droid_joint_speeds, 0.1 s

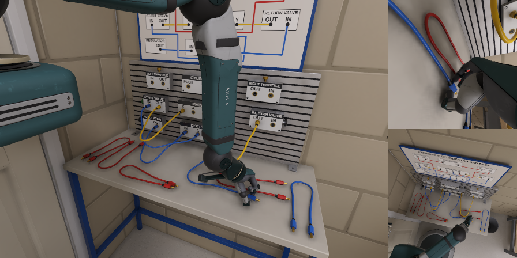R joints 36 82 95 -42 -40, 492 -323 -1, -2 -46 -89, 100 -9 2, 13, tips 17 27 106, 17 67 107, 6 43 74. Torso joints 787. Camera -61 -391 466, 82 42 -39, 47 -88 2

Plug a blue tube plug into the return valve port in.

[0.00, 0.00, 0.00, 0.00, 0.00, 0.94, 0.000, 0.000, 0.000, 0.000, 0.000, 0.000, 0.000, 0.000, 0.000, 0.000]
